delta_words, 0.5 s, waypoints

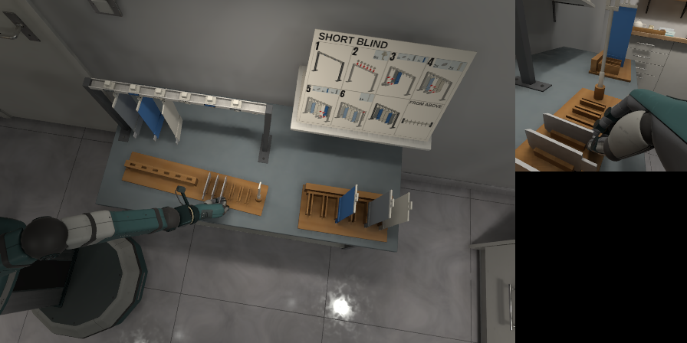R -123 1278 249, 16 84 52, 97 -4 -24, 0, tips 16 42 124, 22 53 125, 5 54 125. Base. Camera 1316, 1 96 27, 100 -1 0

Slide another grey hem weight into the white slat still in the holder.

R up 27 tipaway 0t506543472i496473484m500483491 B500500500
